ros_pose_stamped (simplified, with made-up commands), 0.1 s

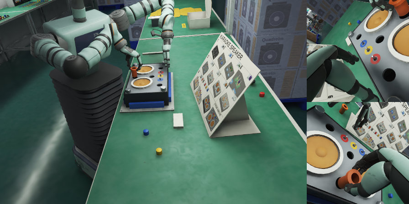R 387 48 134, -3 -4 -100, 92 39 -5, 28, tips 12 17 104, 18 57 105, 4 58 105. L 464 206 124, 1 -1 -100, -64 77 -2, 80, tips 13 8 104, 17 -84 106, 4 -87 106. Base. Camera 1193 -653 612, -59 59 -54, 75 66 -9
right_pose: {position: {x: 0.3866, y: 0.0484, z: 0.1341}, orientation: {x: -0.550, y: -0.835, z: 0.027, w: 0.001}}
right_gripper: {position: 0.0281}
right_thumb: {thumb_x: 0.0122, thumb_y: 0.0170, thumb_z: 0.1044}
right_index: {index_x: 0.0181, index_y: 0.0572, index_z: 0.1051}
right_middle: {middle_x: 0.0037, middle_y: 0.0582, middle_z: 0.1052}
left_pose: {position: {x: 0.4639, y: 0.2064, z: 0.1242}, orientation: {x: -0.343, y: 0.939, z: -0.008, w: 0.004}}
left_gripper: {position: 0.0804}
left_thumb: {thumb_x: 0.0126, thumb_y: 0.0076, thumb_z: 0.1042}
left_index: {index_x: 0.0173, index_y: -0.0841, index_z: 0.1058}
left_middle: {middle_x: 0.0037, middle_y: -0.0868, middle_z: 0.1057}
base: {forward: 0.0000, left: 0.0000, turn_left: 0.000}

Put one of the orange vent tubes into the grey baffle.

right_pose: {position: {x: 0.3883, y: 0.0489, z: 0.1310}, orientation: {x: -0.549, y: -0.834, z: 0.049, w: 0.017}}
right_gripper: {position: 0.0133}
right_thumb: {thumb_x: 0.0127, thumb_y: 0.0310, thumb_z: 0.1014}
right_index: {index_x: 0.0169, index_y: 0.0489, index_z: 0.1032}
right_middle: {middle_x: 0.0032, middle_y: 0.0529, middle_z: 0.1039}
left_pose: {position: {x: 0.4641, y: 0.2063, z: 0.1240}, orientation: {x: -0.343, y: 0.939, z: -0.008, w: 0.004}}
left_gripper: {position: 0.0805}
left_thumb: {thumb_x: 0.0127, thumb_y: 0.0075, thumb_z: 0.1045}
left_index: {index_x: 0.0173, index_y: -0.0863, index_z: 0.1051}
left_middle: {middle_x: 0.0037, middle_y: -0.0870, middle_z: 0.1057}
base: {forward: 0.0000, left: 0.0001, turn_left: 0.000}
